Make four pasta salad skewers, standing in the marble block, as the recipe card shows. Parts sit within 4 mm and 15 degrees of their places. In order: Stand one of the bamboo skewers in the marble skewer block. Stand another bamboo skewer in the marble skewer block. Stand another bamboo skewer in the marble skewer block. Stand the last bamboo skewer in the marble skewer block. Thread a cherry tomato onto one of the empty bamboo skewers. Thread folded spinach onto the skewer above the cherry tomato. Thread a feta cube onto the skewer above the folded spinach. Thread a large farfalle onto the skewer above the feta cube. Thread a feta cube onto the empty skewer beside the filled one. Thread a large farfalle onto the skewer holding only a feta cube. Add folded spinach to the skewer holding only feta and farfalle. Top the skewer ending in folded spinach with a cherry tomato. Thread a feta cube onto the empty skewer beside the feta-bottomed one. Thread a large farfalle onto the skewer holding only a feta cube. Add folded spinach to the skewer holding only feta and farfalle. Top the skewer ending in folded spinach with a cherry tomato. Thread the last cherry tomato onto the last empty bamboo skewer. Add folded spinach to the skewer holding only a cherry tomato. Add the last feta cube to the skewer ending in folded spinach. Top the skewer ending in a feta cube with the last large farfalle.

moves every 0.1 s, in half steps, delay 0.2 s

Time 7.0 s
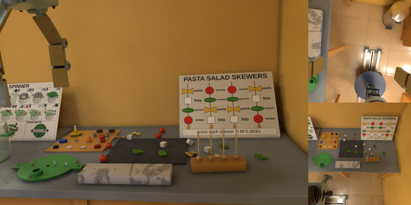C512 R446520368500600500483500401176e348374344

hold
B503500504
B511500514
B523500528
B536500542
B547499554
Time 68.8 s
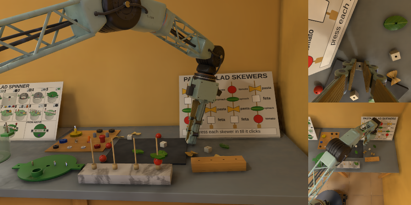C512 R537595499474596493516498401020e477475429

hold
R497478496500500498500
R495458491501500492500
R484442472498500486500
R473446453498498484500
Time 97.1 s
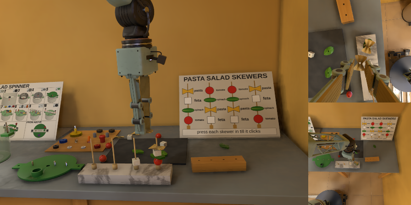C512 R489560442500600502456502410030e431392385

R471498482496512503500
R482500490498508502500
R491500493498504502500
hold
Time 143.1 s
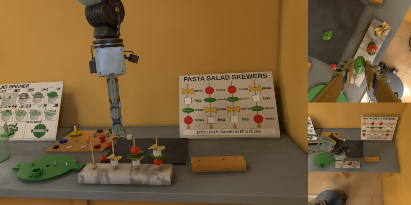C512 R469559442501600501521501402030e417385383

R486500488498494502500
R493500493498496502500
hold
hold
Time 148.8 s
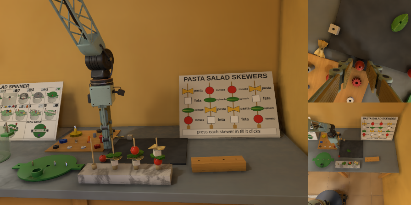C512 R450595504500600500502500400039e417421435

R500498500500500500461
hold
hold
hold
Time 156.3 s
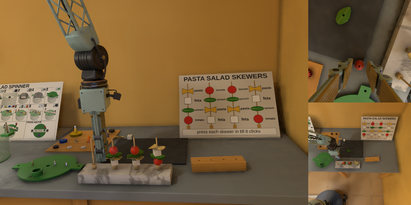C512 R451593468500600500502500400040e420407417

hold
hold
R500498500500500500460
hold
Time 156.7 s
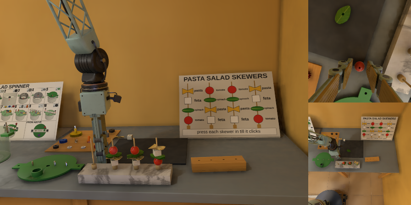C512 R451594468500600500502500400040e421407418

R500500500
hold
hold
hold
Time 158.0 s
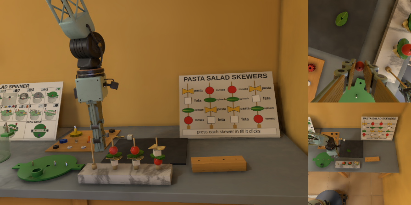C512 R450577462501600501502501400023e414395404

R495422440
R495446438
R496466444
R498484456
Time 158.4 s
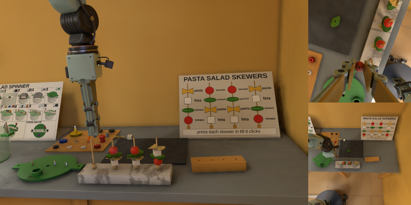C512 R449560450501600502502502400023e407384387

R499494468
R499500480
R498502488
R499500494
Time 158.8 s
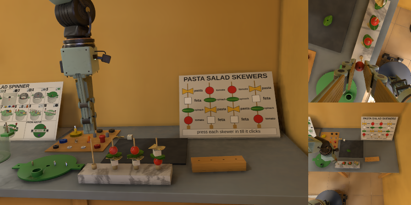C512 R449558443500600501502501400023e406381382

hold
hold
R500508500
R500518500
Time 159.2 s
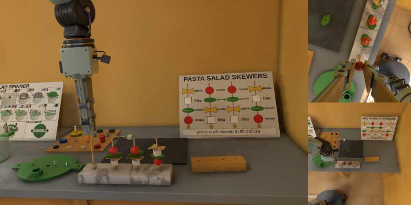C512 R449558442500600500502500400023e406381382

R500524500
R500526500
R500540500
R500556500
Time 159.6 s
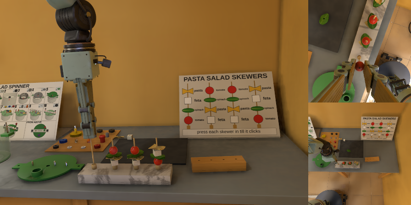C512 R449563442500600500502500400023e408383385

R500568500
R500568500
R500560500
R500546500
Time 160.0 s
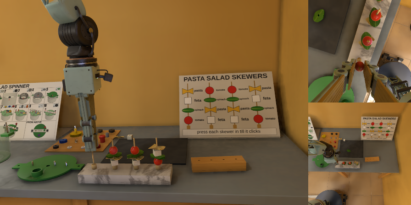C512 R449576442500600499502499400023e414389393

R500528500
R500516500
R500508500
R500504498500500500514
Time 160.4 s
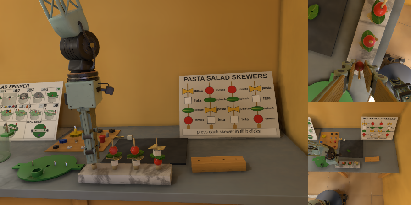C512 R449583442500600500502500400023e418393398

R500502500500500500511
R500502500
hold
hold
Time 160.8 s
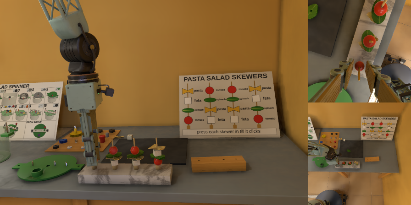C512 R449584442500600500502500400034e418393399

hold
R500478500
R500456500500502500500
R498426498500506500500
R500410500500512500511
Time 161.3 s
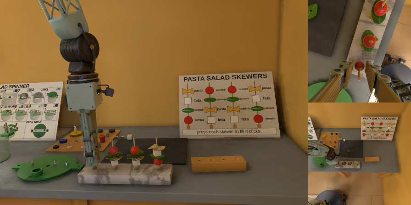C512 R449583442500600500502500400034e418393398

R503396504500518500500
R510396513500520500500
R527422536498522502500
R547454560498524502500
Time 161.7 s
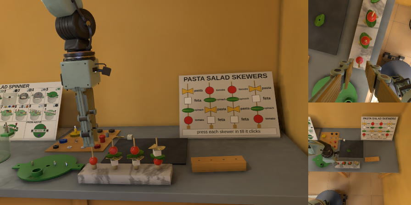C512 R449562442501600501492501400038e406382382

R561504576498524502500
R562538578498522500500
R561562576500522500500
R557568573502522498500
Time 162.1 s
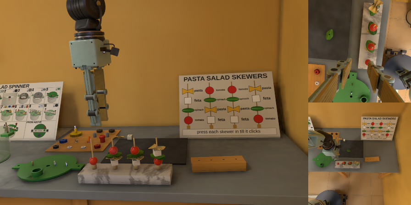C512 R459555454500600500476500403045e413387390

R556570569504522497500
R554572569504522497500
R554570565504522497500
R549564560503520495500
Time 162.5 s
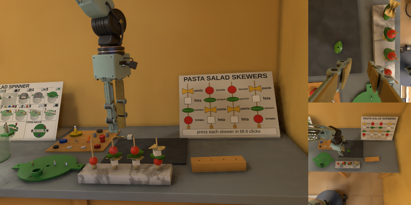C512 R470568469499600498461498408045e425401406

R542552551505516495500
R532544542505510495500
R522530529506506497500
R515520518504504497500
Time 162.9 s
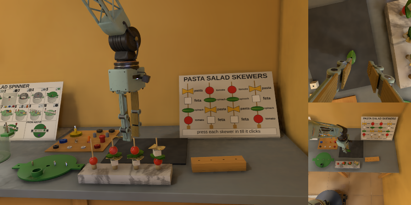C512 R479581480499600498449498414045e432412416

hold
R502504502
R500502500
hold
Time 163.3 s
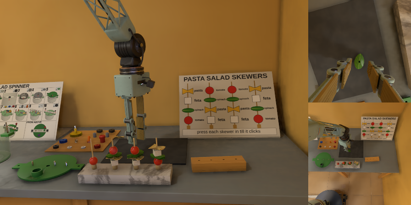C512 R482584483499600499447499415045e434414418

hold
R500520500
R500540500
R500550500500498500500
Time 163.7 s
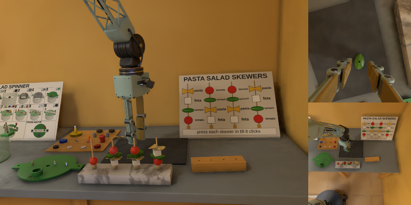C512 R482584483500600500447500415045e434415418

R500540500
R500524500
R500516500
R500506500
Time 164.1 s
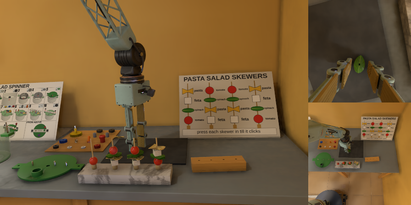C512 R482592483500600500448500415045e436419421

hold
hold
R500500500500500500460
R500500500500500500460
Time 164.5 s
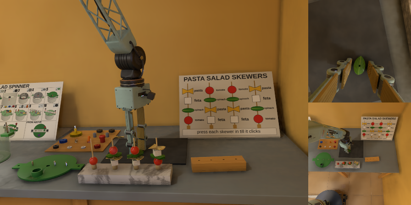C512 R482594483500600500448500415045e437420422

R500500500500500500460
R500500500500500500466
hold
hold
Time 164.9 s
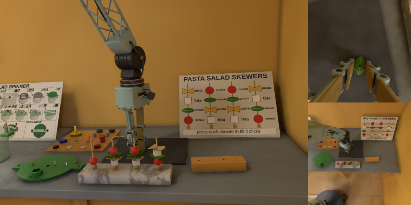C512 R482595483500600500448500415030e437420422

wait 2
R497480494
R490458485
R471436464500502500500
R454432444
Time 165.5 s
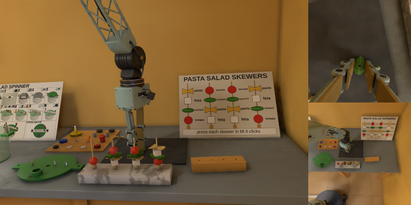C512 R482594483500600500448500415030e436419421

R443428429498502500500
R441428424496502503500
R439430424
R439430424495502505500
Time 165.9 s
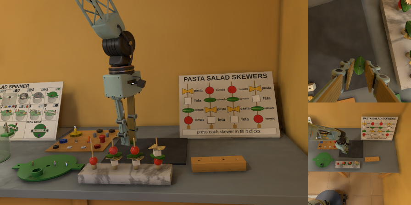C512 R472578471502600502447503415030e425401406

R439436424495504505500
R439444424
R444460431
R451474440496502503500
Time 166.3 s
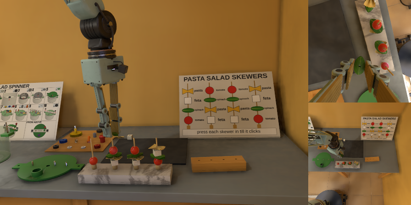C512 R460564455502600502445502417030e413387391

R463488455
R473494467
R485498482
R490502489
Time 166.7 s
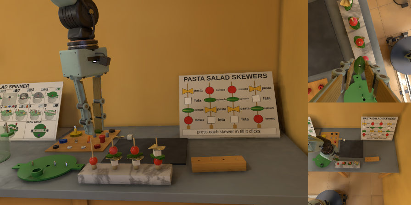C512 R450559444501600501444502417030e406382382

hold
hold
hold
R500510502
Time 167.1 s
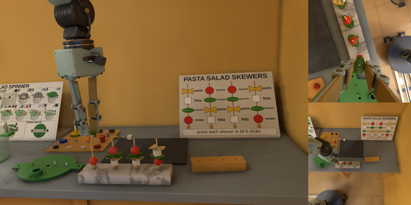C512 R449559442500600500444500417030e406381382

R500518502
R500526502
R500528500
R500542500
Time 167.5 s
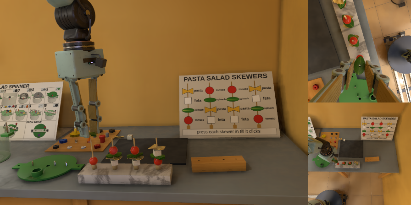C512 R449562442500600500444500417030e408383385

R500556500
R500560500
R500550500
R500536500
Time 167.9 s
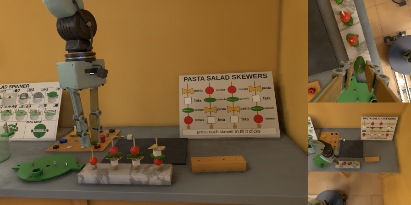C512 R449571442500600499444499417030e413388392

R500522500
R500512500
R500504500500500500514
R500502500500500500509
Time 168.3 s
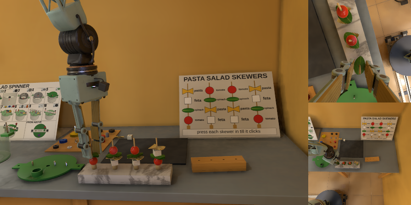C512 R449578442500600500444500417030e415390395

hold
hold
hold
hold
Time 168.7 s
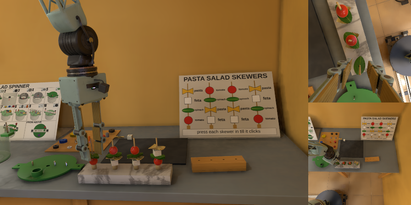C512 R449579442500600500444500417039e416391395

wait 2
R500478500
R500452500500498500496
R500420500500494500500
R501406506500492500500
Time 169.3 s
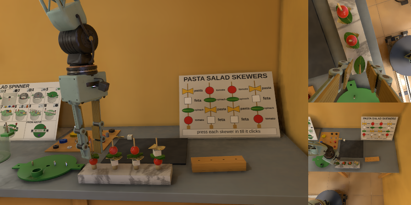C512 R449574442500600500444500417039e413388392

R507410531498490500500
R515434561498488502500
R524482594498486502500
R527518603498488502500
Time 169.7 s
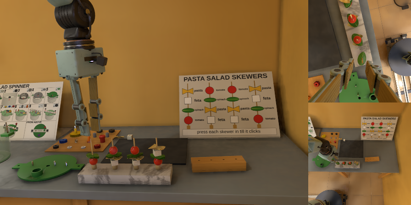C512 R450556448501600501451501413035e406382384

R528540611500488500500
R528546609502488500500
R525546607504488499500
R526546609504488499500
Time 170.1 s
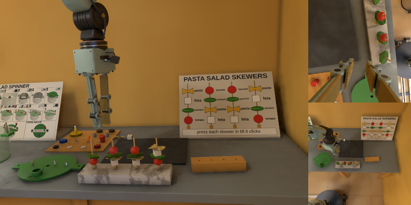C512 R455561467500600498458498409035e411389396

R526546609504488497500
R528546609506488497500
R526546609506488497500
R527546607506488499500
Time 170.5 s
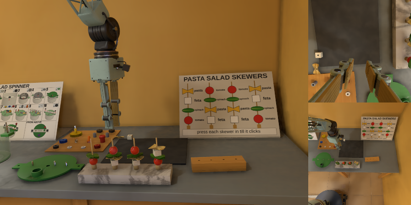C512 R460570489499600497465497406035e417403414

R525544604506488499500
R526544599506488497500
R520536584506490497500
R516530566506494497500
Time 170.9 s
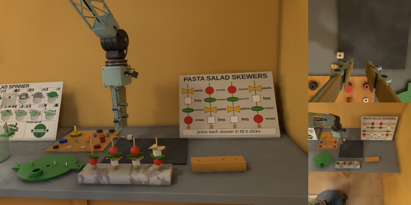C512 R466579513499600498475497403035e423422433

R512520545
R508514529506498497500
R504506516
hold
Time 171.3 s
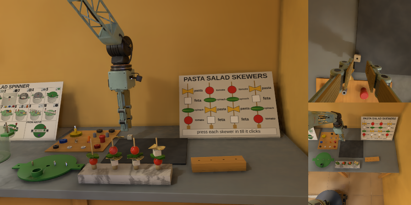C512 R468584524500600498478498403035e425430439

R500502500
hold
hold
hold
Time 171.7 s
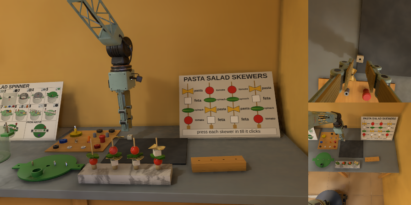C512 R469584524500600500478500402035e424430439

R496520503
R492538503
R492548503
R496538503
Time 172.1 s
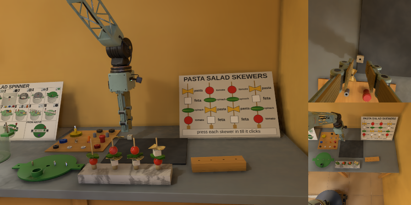C512 R468588524500600500478500402035e425432441

R500526500
R500518500
hold
hold
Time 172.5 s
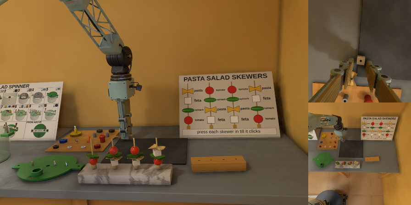C512 R467594525500600500478500402035e425435443

R500500500
R500500500500500500465
hold
hold
hold
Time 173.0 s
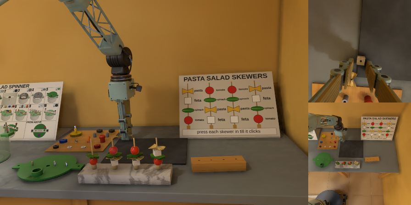C512 R467594525500600500478500402033e425435443

hold
hold
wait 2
R499480496
R496460488500496500500
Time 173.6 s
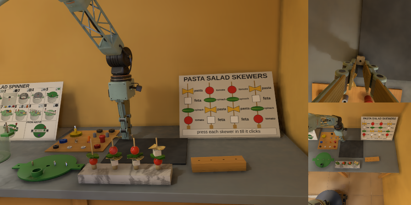C512 R467594525500600500478500402020e425435443

R488446459500490500500
R482448430500486500500
R476452406498484502500
R473456399496484503500
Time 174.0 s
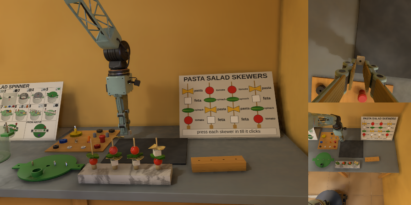C512 R466587520501600501483501402020e424429439

R473464397494482503500
R471464395494482503500
R471464395494482503500
R471466395494484503500
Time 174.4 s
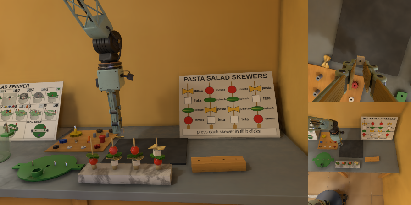C512 R460577496501600502497502400020e418409421

R473466395494484503500
R473466395494482503500
R473464397494482501500
R473464397494482501500
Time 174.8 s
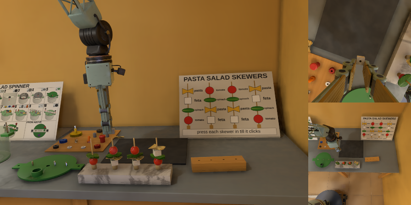C512 R454570474501600502509502400020e414396406

R473466399494482503500
R474468403494484503500
R476474417494488503500
R482478432494490501500
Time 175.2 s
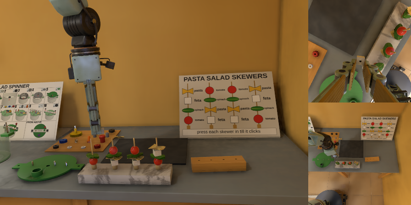C512 R449564456501600502520502402020e409388394

R487484453494492501500
R492488469
R495494482496498503500
R499498490
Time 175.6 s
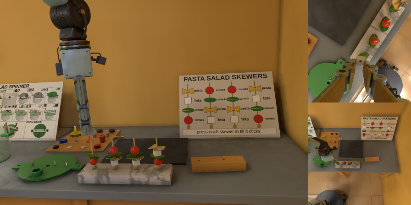C512 R445559442501600501527501404020e404381382

hold
hold
hold
R500508498
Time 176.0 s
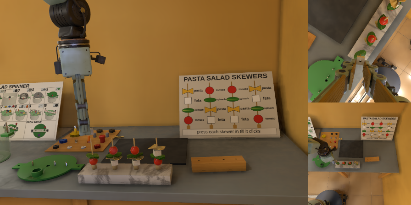C512 R445559441500600500527500404020e404381381

R500518498
R500524498
R500526500
R500538500
